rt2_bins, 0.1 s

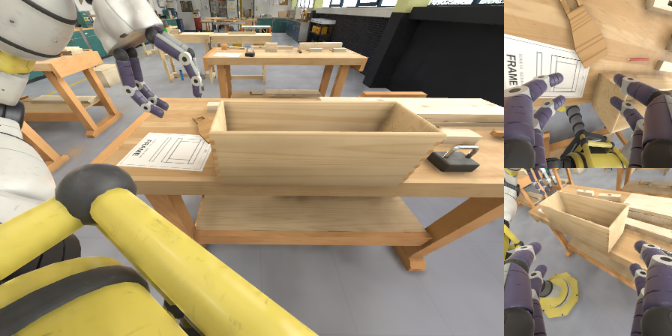R 540 -278 255, 21 81 -55, 93 -34 -15, 202, tips 29 -117 235, 29 116 235, -29 116 235, -29 -116 235. L 480 525 184, 21 -33 -92, 61 -70 38, 111, tips 29 69 235, 29 -68 235, -29 -67 235, -29 68 235. Camera 156 44 383, 61 39 -69, 54 -84 0

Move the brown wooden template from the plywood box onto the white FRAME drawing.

0 128 128 128 128 128 128 0 128 128 128 128 128 128 128 128 128 128 128 128 138 126 119 135 135 139 72 128 128 128 128 128 128 128 128 128 128 128 128
